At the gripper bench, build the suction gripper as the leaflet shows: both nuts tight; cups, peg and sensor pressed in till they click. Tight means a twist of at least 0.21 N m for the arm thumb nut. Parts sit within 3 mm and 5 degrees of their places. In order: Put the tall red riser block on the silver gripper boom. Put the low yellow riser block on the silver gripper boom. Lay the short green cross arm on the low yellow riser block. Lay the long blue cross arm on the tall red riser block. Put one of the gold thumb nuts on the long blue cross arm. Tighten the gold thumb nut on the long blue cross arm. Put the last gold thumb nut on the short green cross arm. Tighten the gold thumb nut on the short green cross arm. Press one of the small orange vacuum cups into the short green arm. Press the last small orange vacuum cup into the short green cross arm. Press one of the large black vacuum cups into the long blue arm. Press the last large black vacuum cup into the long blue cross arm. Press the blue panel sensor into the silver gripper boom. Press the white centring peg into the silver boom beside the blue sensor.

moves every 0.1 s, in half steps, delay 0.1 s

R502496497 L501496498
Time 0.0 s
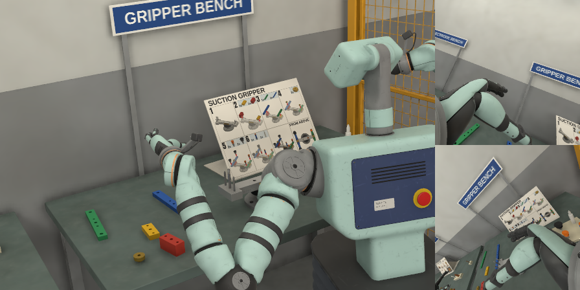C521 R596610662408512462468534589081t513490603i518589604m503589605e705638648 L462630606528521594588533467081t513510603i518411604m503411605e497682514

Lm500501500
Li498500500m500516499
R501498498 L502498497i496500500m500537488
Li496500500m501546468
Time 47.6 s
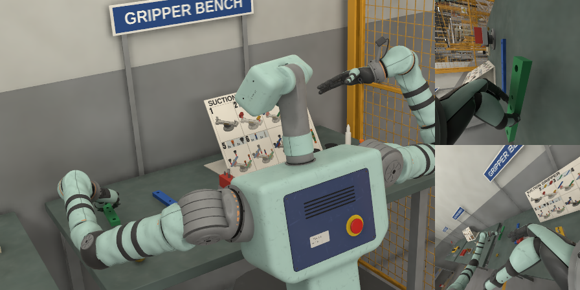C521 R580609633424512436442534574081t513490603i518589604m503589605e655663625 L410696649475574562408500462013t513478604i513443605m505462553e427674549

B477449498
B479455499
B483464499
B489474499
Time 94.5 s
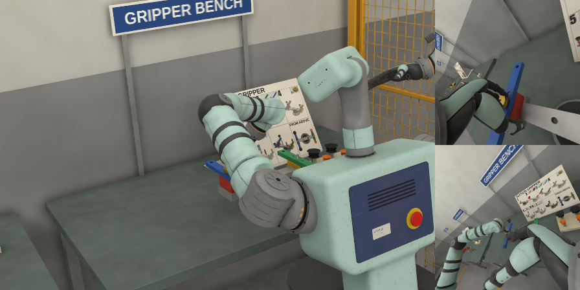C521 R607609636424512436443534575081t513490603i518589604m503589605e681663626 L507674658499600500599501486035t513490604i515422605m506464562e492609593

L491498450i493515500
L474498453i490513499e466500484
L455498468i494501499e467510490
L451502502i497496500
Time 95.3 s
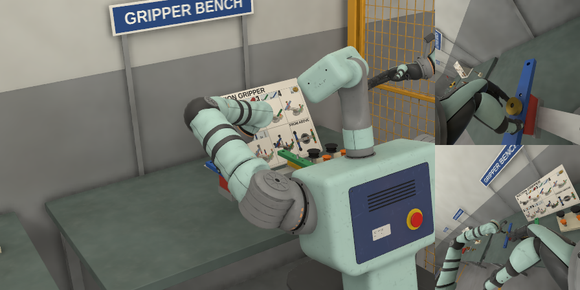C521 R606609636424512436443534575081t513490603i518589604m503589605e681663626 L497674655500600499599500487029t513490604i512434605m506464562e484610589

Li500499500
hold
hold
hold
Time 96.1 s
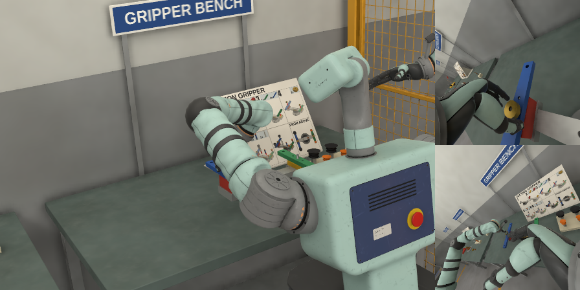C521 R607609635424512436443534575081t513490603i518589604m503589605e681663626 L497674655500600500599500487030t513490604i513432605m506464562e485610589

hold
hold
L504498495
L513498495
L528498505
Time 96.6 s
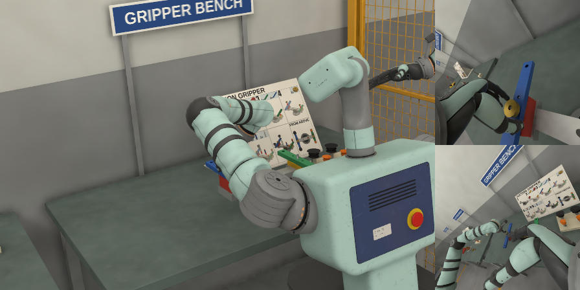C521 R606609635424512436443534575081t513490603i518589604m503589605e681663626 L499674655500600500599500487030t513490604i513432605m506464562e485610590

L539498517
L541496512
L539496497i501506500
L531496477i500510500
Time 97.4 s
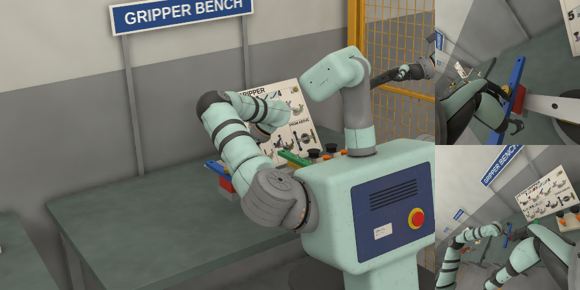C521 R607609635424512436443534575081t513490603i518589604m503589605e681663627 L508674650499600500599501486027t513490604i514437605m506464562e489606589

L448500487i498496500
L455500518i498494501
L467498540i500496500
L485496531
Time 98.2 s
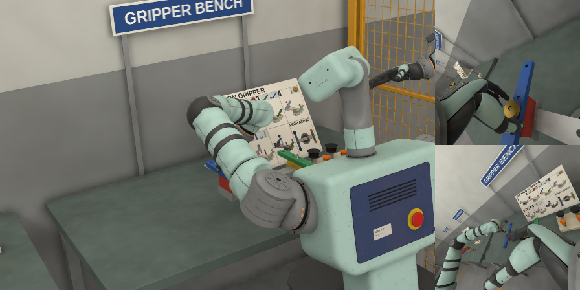C521 R607609635424512436443534575081t513490603i518589604m503589605e681663626 L497674655500600500599500487030t513490604i513432605m506464562e485609589

hold
L499498498500502500500t500497500i500503500
L500498496500504500500t500491500i500509500
L500498496500506500500t500488500i500512500e490510499
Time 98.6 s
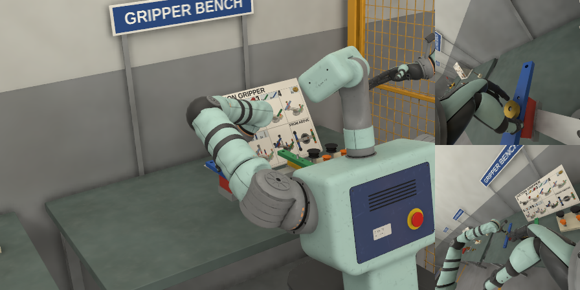C521 R607609635424512436443534575081t513490603i518589604m503589605e681663626 L497674655500600499599500486028t513488604i513433605m506464562e485609589

L498496496500506500500t500489500i500512500
Lt500490500i500511500
Lt500496499i501505499
Lt501484495i503515494m500500498
Lt503473490i505526489m500500497
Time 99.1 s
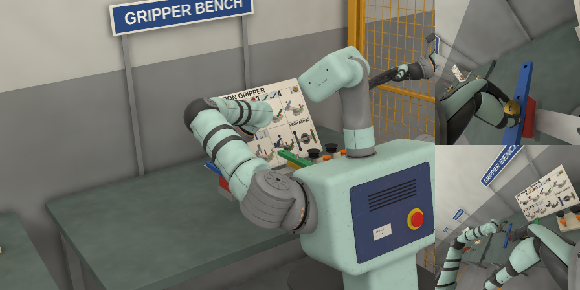C521 R607609635424512436443534575081t513490603i518589604m503589605e681663626 L497674655500600499598500482015t513481605i512442606m506464562e484610589

Lt503471488i505528487
Lt503469487i506529487m500500497
Lt503470488
Lm500500497
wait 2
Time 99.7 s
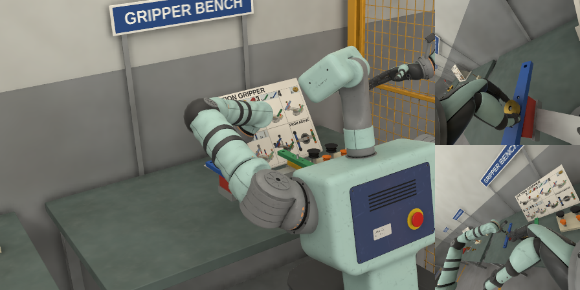C521 R607609635424512436443534575081t513490603i518589604m503589605e681663626 L497674655500600499598500482013t513479604i512444605m506464557e484610589

Lt502470488m500500498
hold
L498496496
Lm500499498
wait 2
L498496496500526500500
L498496496500552500500
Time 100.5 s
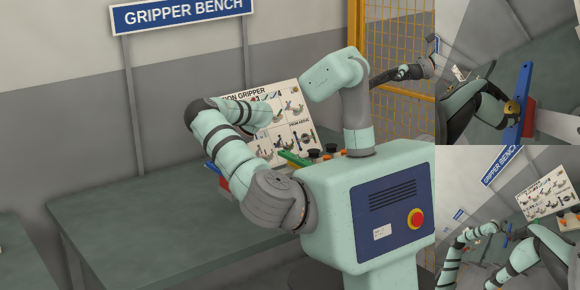C521 R607609635424512436443534575081t513490603i518589604m503589605e681663626 L497674655500600499597500475014t513479604i512443605m506463553e481611588

L496496497501560497500
L496496497501560497500
L498496496500560500500
L498496496500560500500
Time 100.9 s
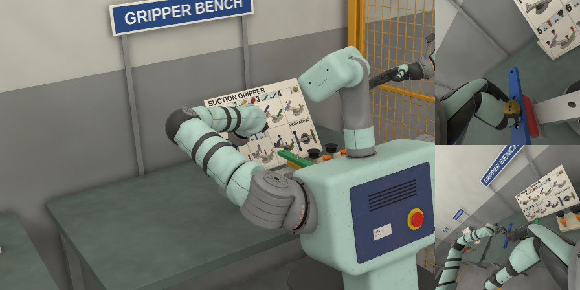C521 R607609635424512436443534575081t513490603i518589604m503589605e681663626 L497674655500600499575499434014t514479604i512444605m506463553e470616581

L498496496502560499500
L498496496501560497500
L498496496499560498500
L498496496500560500500
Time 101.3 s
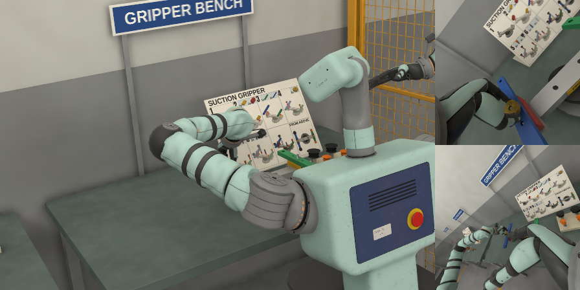C521 R607609635424512436443534575081t513490603i518589604m503589605e681663626 L497674655500600499544499410014t514479604i512444605m506463553e462621576

L498496496502560499500
L498496496501558497500
L498496496501544497500
L498496496502528499500
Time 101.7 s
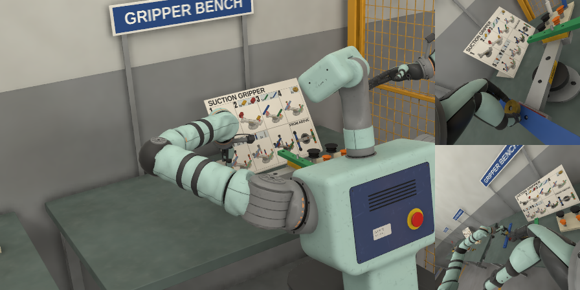C521 R607609635424512436443534575081t513490603i518589604m503589605e681663626 L497674655500600499502499400014t514479604i512444605m506463553e456628571

L498496496500520500500t500470487
L498496496499520498500
L498496496499520498500
L498496496500522500500
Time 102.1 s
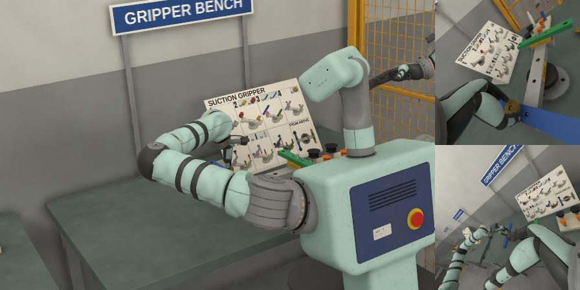C521 R607609635424512436443534575081t513490603i518589604m503589605e681663626 L497674655500600499485499401014t514479604i512444605m506463553e455630569

L498496496500538500500
L498496496499552498500t499470488
L498496496499558498500
L498496496502560499500
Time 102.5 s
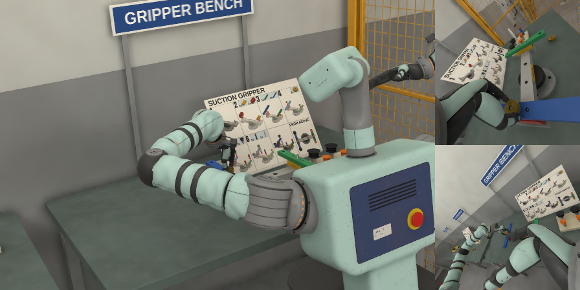C521 R607609635424512436443534575081t513490603i518589604m503589605e681663626 L497674655500600499455499411014t514479604i512443605m506463553e454634569

L498496496502562499500
L498496496499558498500
L498496496499544498500
L498496496500530500500t497471488i506531486
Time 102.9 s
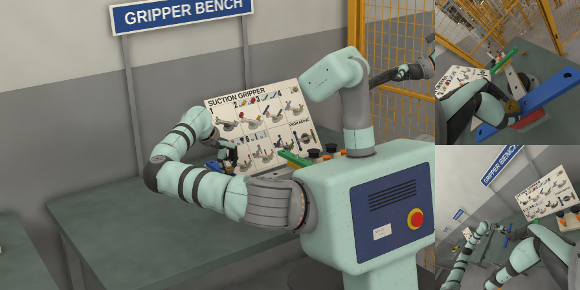C521 R607609635424512436443534575081t513490603i518589604m503589605e681663626 L497674655500600499422499438013t516478604i512443605m506463553e456640573

L500496496500522500500
L500496496500520500500
L498496496500496500500
Lt495472488
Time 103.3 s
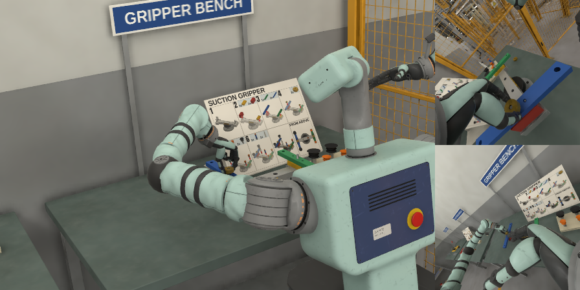C521 R607609635424512436443534575081t513490603i518589604m503589605e681663626 L497674655500600499416500446013t516478604i512443605m506463553e458642575

hold
hold
hold
L498496496500524500500
L498496496500548500500t495471488
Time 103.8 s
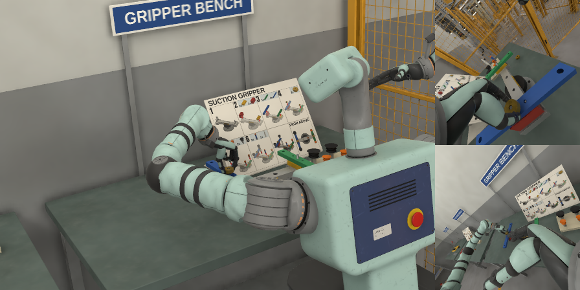C521 R607609635424512436443534575081t513490603i518589604m503589605e681663626 L497674655500600499417500445013t515478604i512443605m506463553e458641575

L498496496500554500500
L500496496500554500500
L500496496500556500500t493472488i506532485
L500496496500552500500e553500544
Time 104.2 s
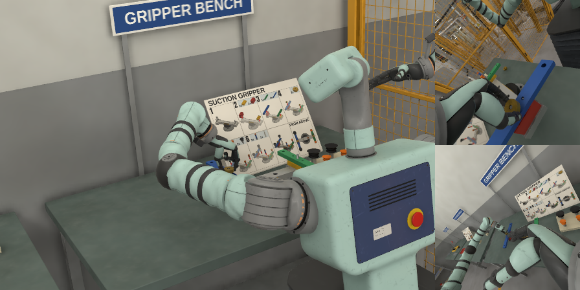C521 R607609635424512436443534575081t513490603i518589604m503589605e681663626 L497674655500600499402500479013t517478604i512442605m506463553e465642582

L500496496500532500500
hold
L499496494501504502500t489472488
hold
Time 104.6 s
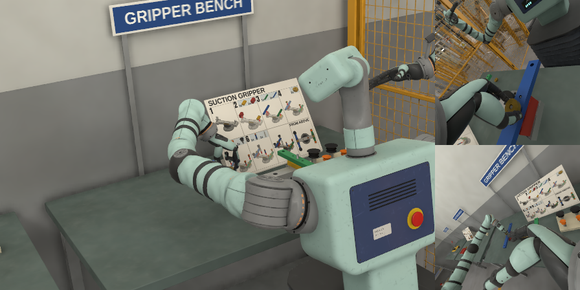C521 R607609635424512436443534575081t513490603i518589604m503589605e681663626 L497674656501600499400501503013t519478604i512442605m506463553e471642588

hold
Ri499500500m500494500
Ri498500500m500472495 Lt488472488i506533485
Ri496500500m501453477
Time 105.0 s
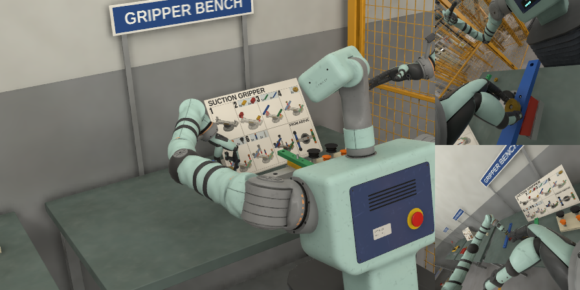C521 R607609635424512436443534575081t513490603i517589604m503585605e681663626 L497674656500600500400500503013t518478604i512442605m506463553e471642588

Ri496500500m502458464
Rm503477467 Lt487472487i506533484
hold
Rm500498493
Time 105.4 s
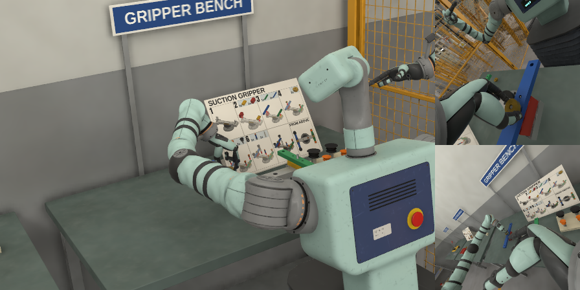C521 R607609635424512436443534575061t513490603i513588604m505537569e681663626 L497674656500600500400500503013t518478604i512442605m506463553e471642588

Rm500500495
R498500496502500499500t500502501i500497501 Lt493478492i505526490
R495514503506498494500t500508501i500492501m500500498 Lt496493498i502509498
R491532512512496489500t500512501i500488501 L498496496500502500500t500501500i500499500e510508506
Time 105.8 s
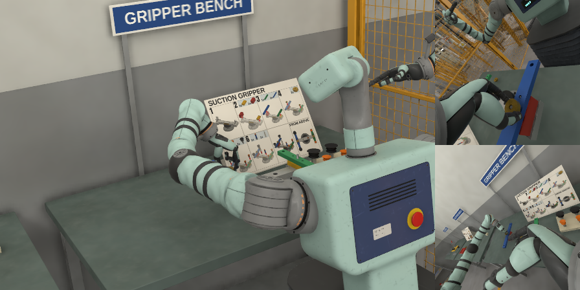C521 R606610635424514436443534575058t513490604i513586605m505537563e681663626 L497674656500600500400500503014t518478604i512442605m506463553e471642588

R485546519521496484500t500512501i500490500 Li500499500e511510508
R483558523525496479500 Lt499502500i500499500
R482564526526494477500t500505499i500495499 Lt499502500i500499500
R483566527526494477500t500503498i500497499 L500494496t498506500i500496500m500500501
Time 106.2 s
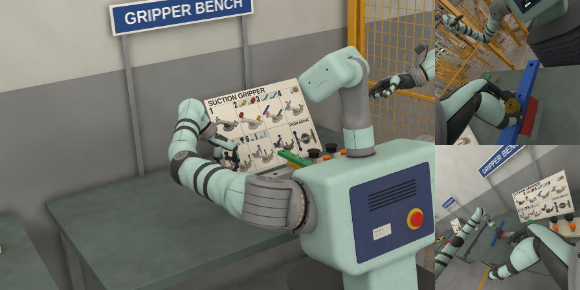C521 R603625642431536437444528578037t513504605i513573606m505537562e682662624 L497674656500600500400500503018t518481604i512438606m506463553e472644588

R483566527526494477500i500501500 L500476496t497511500i501490499m500501505
R482566526526494477500t500506500i500491500m500500499 L501452497t496509500m500500505
R482566526527496479500t500501500i500498500m500501500 L501432497i501496500m500500505e517468511
R482566526529496478500t500505500i500496500m500501500 L500418496t498502500m500500505e521462514
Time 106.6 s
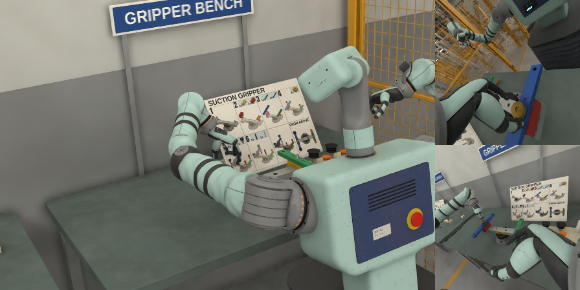C521 R600639648441556442444523580031t513508605i513567606m505537562e684660623 L497667656500600500400500504031t515490604i512429605m506463557e472641589

R480566527528494476500t500501500i500503500m500500501 L500412496
R480566527526494477500 L500414496t499500500i500501500
R482566526527496479500t500499500 L500444496
R482568526529496478500 L500482496
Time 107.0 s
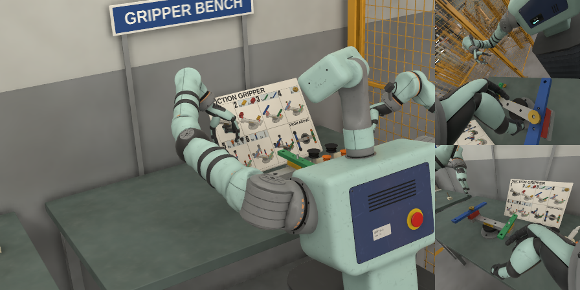C521 R596656655455576453443517581030t513510605i513569605m505537563e684657623 L497649656500600500400500504032t513491604i513430605m506463562e477630591

R480566527527494479500 L500512496
R479566525527494479500 L498528496
R479568525529496478500e487484518 L498520496
R479566525529496478500e480490527
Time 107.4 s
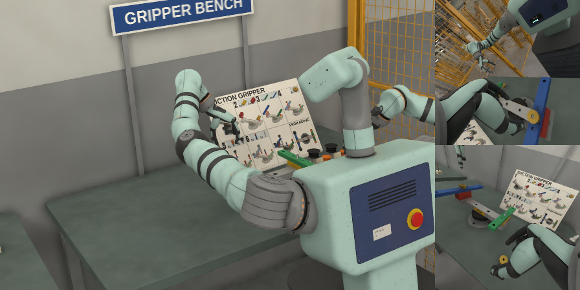C521 R593673662472591468442510581031t513509605i513569605m505537563e684652625 L497653656500600500400500504031t513491604i513430605m506463562e476631591

R481566524527494479500 L502498495
R482568526527494479500
R482562526527494479500
R480558522524496482500
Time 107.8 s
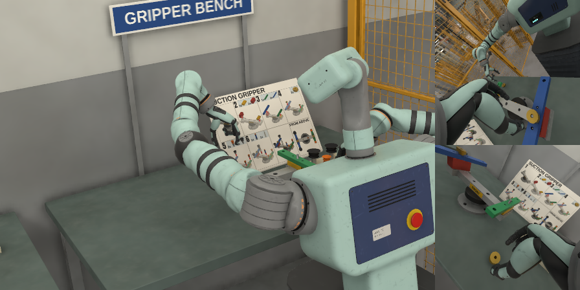C521 R589689669490599487439504579031t513509605i513569605m505537563e679651631 L497653656500600500400500504031t513491604i513430605m506463562e476632591

R484546516520496487500
R490532510515498490500e480508518
R494516506e486496512
R497502499504500498500e495490507
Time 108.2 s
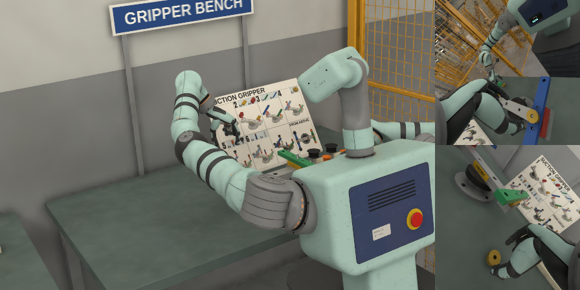C521 R587699673500600499437501578031t513509605i513569605m505537563e674654636 L497653656500600500400500504031t513491604i513430605m506463562e476632591

Re497496504
R499496498
hold
hold
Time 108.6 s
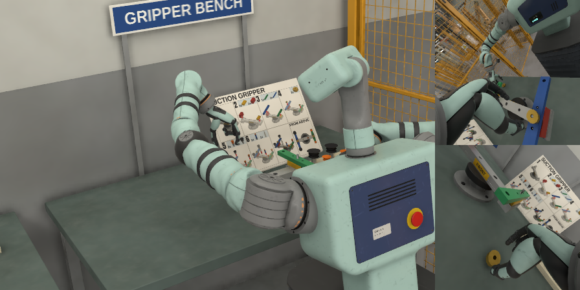C521 R587699673500600500437500578031t513509605i513569605m505537563e674653637 L497653656500600500400500504031t513491604i513430605m506463562e476631591

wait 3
R498494496 L499498494
hold
L500498496
hold
hold
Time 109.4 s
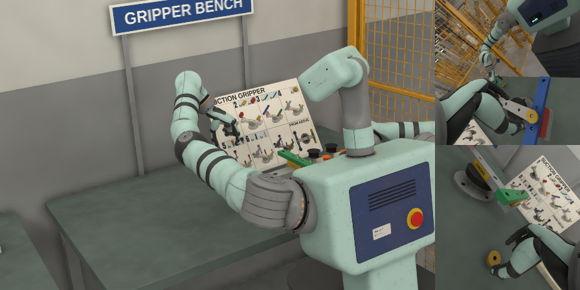C521 R586699673500600500437500578031t513509605i513569605m505537563e674653637 L497653656500600500400500504031t513491604i513430605m506463562e476632591

E494500
E474500
E444501
E412502
E384502
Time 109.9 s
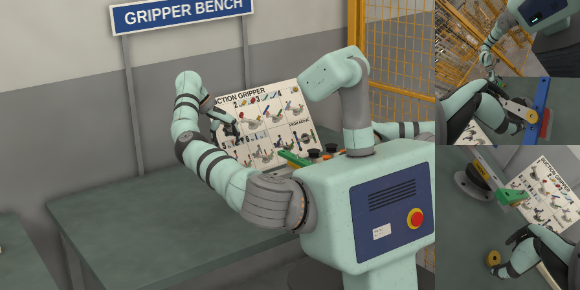C521 R586699673500600500437500578031t513509605i513569605m505537563e674653637 L497653656500600500400500504031t513491604i513430605m506463562e476632591

E364502
E353503
E354503
E364503
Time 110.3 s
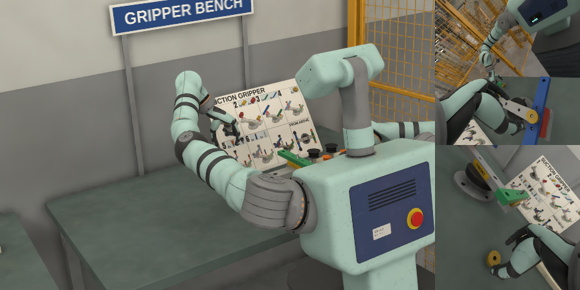C521 R586699673500600500437500578031t513509605i513569605m505537563e674653637 L497653656500600500400500504031t513491604i513430605m506463562e476632591

E385502
E414501
E448501
hold
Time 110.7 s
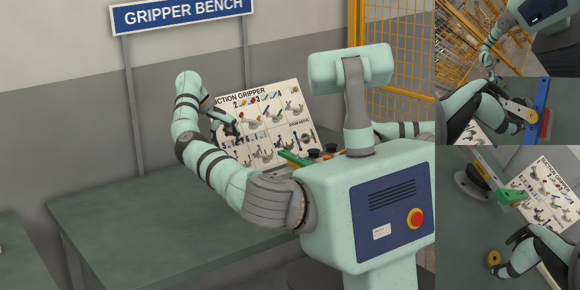C521 R586699673500600500437500578031t513509605i513569605m505537563e674653637 L497653656500600500400500504031t513491604i513430605m506463562e476632591

hold
hold
hold
hold
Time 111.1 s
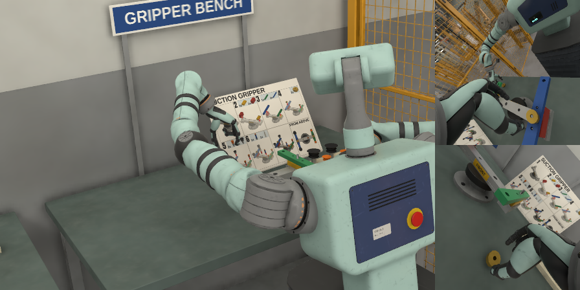C521 R586699673500600500437500578031t513509605i513569605m505537563e674653637 L497653656500600500400500504031t513491604i513430605m506463562e476632591

hold
R500518498
R502538498
R502536500
R500528498
